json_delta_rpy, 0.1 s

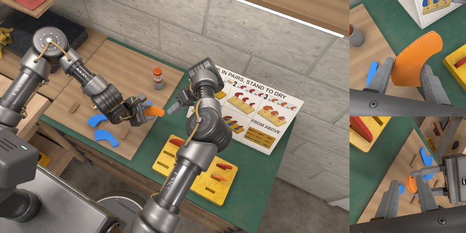R 566 -88 210, -50 46 -73, -66 34 67, 28. L 539 10 150, 60 -28 -75, -62 -75 -22, 46. Base. Camera 160 -327 1116, 38 22 -90, 51 -86 1

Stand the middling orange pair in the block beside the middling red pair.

{"right": {"position": {"x": 0.5, "y": 2.5, "z": 0.6}, "rotation": {"roll": 0.2, "pitch": 0.5, "yaw": -0.3}}, "left": {"position": {"x": -0.9, "y": -5.6, "z": 2.0}, "rotation": {"roll": -0.1, "pitch": -1.2, "yaw": -1.2}, "grip": 0.37}}
